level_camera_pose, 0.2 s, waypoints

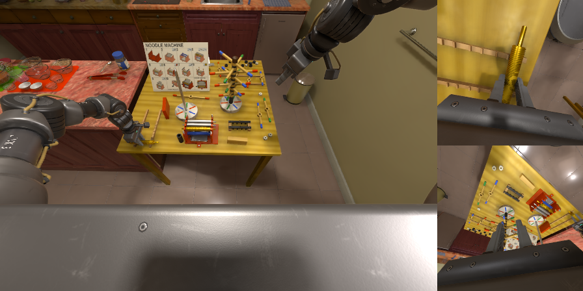R 221 320 451, -18 92 35, -71 12 -70, 26. L -445 719 440, 0 100 0, -2 0 -100, 23. Base. Head 0 60. Camera 750, 0 87 50, 100 0 0
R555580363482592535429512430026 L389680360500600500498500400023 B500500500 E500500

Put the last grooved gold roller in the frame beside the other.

L389673360500600501498501400000
